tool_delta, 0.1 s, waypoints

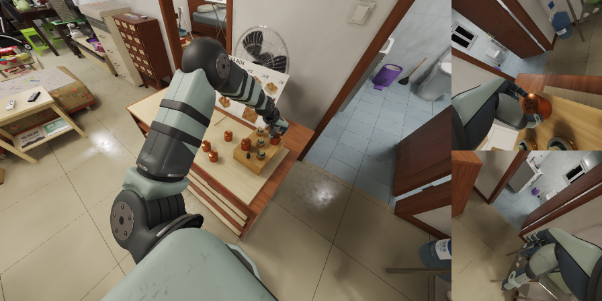R 535 330 -174, 1 100 0, 71 -1 70, 81, tips 13 -10 103, 18 89 104, 3 90 105, -11 90 102. L 230 497 470, 0 100 1, -94 0 -33, 25, tips 12 -13 105, 12 -64 105, 5 -37 53, -8 -35 48. Base. Head 43 52. Camera 617, 0 79 62, 100 0 0

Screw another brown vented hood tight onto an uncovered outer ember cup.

R500500500500500500500 L500500501501500602486t500488498i502512498m500499499r500500500 B500500500 E498501
